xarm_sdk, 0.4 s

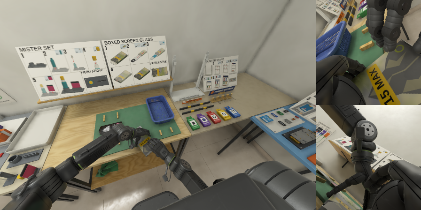R 387 -62 66, 70 43 -58, 49 30 82, 39, tips 13 16 104, 18 67 105, 4 67 106, -11 67 103, -23 69 92. L 464 -32 23, -5 -2 -100, -41 91 1, 81, tips 12 13 102, 18 -91 103, 3 -90 105, -10 -90 102, -23 -85 87. Base. Camera 129 -25 663, 67 -22 -71, -31 -95 0
right.set_servo_cartesian([387.1, -62.4, 65.7, 125.2, 0.0, 121.5])
right.set_gripper_position(409)
right.move_thumb(12.6, 15.5, 104.5)
right.move_index(17.7, 66.6, 105.3)
right.move_middle(3.7, 67.2, 105.6)
right.move_ring(-10.7, 67.3, 102.5)
right.move_little(-22.8, 68.9, 91.9)
left.set_servo_cartesian([464.0, -32.4, 23.2, 179.7, -3.3, -156.0])
left.set_gripper_position(850)
left.move_thumb(12.0, 12.7, 102.2)
left.move_index(18.1, -90.8, 103.3)
left.move_middle(2.8, -89.6, 104.5)
left.move_ring(-10.2, -90.0, 101.9)
left.move_little(-23.1, -85.0, 87.3)
base.move(0.0, 0.0, 0.0)

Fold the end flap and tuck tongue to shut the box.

right.set_servo_cartesian([389.3, -62.0, 66.2, 125.1, 0.1, 121.5])
right.set_gripper_position(482)
right.move_thumb(12.7, 9.5, 104.6)
right.move_index(17.8, 67.5, 105.4)
right.move_middle(3.7, 67.7, 105.7)
right.move_ring(-10.8, 67.6, 102.5)
right.move_little(-22.7, 69.1, 91.8)
left.set_servo_cartesian([463.8, -31.9, 20.3, 179.8, -3.3, -155.9])
left.set_gripper_position(796)
left.move_thumb(13.1, -4.4, 106.0)
left.move_index(18.4, -81.1, 106.3)
left.move_middle(2.3, -85.0, 105.1)
left.move_ring(-9.9, -87.1, 102.7)
left.move_little(-23.2, -84.8, 87.4)
base.move(0.1, 0.0, 0.0)
